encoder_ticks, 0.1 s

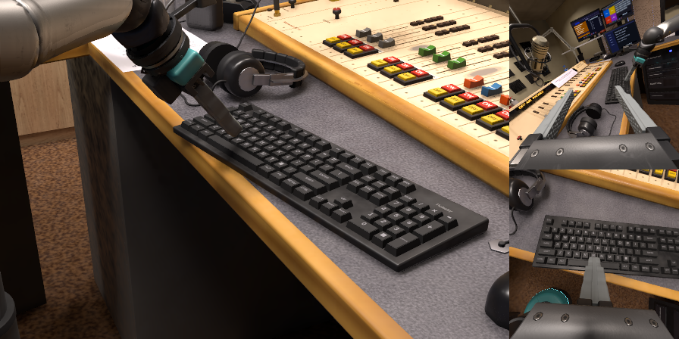R joints -26 76 9 138 -134 57 41, 367 -271 55, 61 11 -79, 18 -98 0, 0. L joints -7 50 10 141 99 -43 131, 341 84 234, 48 -87 -11, -85 -44 -29, 80. Torso joints 352. Camera 43 -1036 390, 38 82 -43, 90 -43 -1
1757,2915,2156,3613,521,2700,2511,0,1964,2612,2162,3647,3172,1556,3543,80,352

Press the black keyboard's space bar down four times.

1804,2926,2083,3590,506,2675,2523,0,1962,2611,2162,3647,3172,1556,3541,80,352
